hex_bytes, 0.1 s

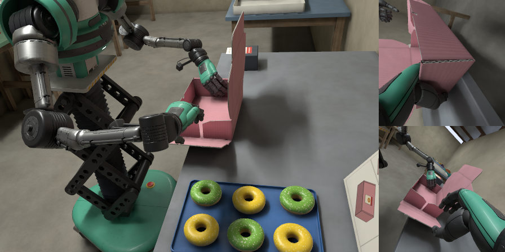R -64 481 688, 15 89 44, 27 -46 84, 44, tips 15 18 124, 21 76 125, 4 76 125, -12 77 121, -28 79 109. L 61 622 1127, 63 77 -8, 15 -3 99, 6, tips 14 -38 123, 21 -58 124, 4 -60 124, -13 -60 121, -27 -59 109. Base. Camera 1442, -6 56 82, 99 10 0

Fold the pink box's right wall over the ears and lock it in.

86176D8947C881A7CD8B3800800800800800800800800800800800800800800800800800800800800800FFF800800800800800800800800800800800800800800800800800800
